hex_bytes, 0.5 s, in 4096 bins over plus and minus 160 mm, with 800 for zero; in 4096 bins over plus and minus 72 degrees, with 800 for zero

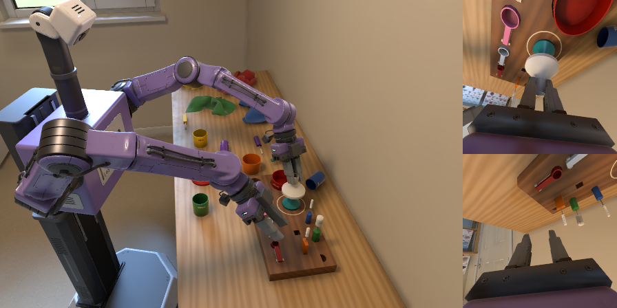R 117 662 549, 66 71 -25, 36 0 93, 37. L 194 694 772, 24 87 -43, 88 0 48, 19. Base. Camera 844, 0 61 79, 100 0 0

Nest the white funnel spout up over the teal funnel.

8008008008008008009BC8D480D969800800800FEF800800800
